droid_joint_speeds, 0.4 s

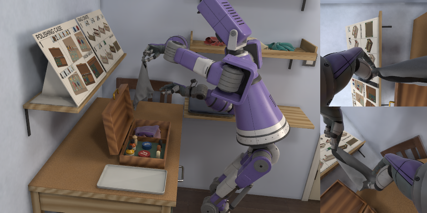R joints 7 12 -20 134 -32 -42 112, 467 -97 200, 77 59 -25, 63 -77 9, 15, tips 15 25 124, 15 68 126, 6 43 74, -10 40 66. L joints 123 -14 -98 69 32 -111 44, 576 -70 374, 33 79 -51, -94 22 -26, 0, tips 16 -40 123, 18 -56 124, 7 -45 63, -10 -43 55. Torso joints 463. Base. Camera -147 1474 826, 34 -85 -39, -92 -39 5

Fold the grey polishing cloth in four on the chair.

[0.00, 0.00, 0.00, 0.00, 0.00, 0.00, 0.00, 0.84, 0.000, 0.000, 0.000, 0.000, 0.000, 0.000, 0.000, 0.000, 0.000, 0.000, 0.000, 0.000, 0.00, 0.00, 0.00, 0.00, 0.00, 0.00, 0.00, 1.00, 0.000, 0.000, 0.000, 0.000, 0.000, 0.000, 0.000, 0.000, 0.000, 0.000, 0.000, 0.000, 0.000, 0.000, 0.000, 0.000]
